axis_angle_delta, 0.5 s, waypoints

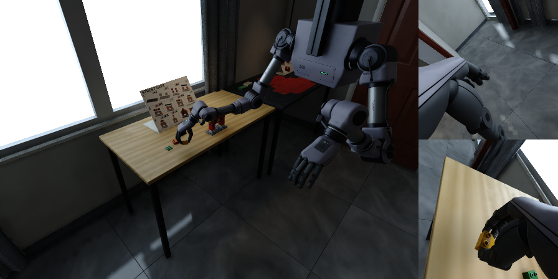R 605 -357 59, 0 -1 -100, 96 -27 0, 25, tips 14 28 124, 22 68 125, 5 68 125, -12 41 58, -27 38 53. L 460 340 288, 0 0 -100, -100 0 0, 96, tips 15 12 123, 26 -105 124, 5 -106 125, -16 -106 122, -40 -102 103. Base. Camera 1000 668 789, -40 -73 -55, -87 49 -1

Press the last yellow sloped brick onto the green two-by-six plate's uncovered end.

right position: -7.9 -3.0 5.2; rotation: 0.01 0.01 1.00 39.0; gripper: 1.0; thumb: 0.7 4.1 -2.0; index: -0.2 -2.3 -0.8; middle: 0.0 -2.2 -1.0; ring: 0.0 0.2 -0.3; little: 0.0 0.1 -0.2
left position: 0.0 0.0 0.0
base: 0.0 0.0 0.0
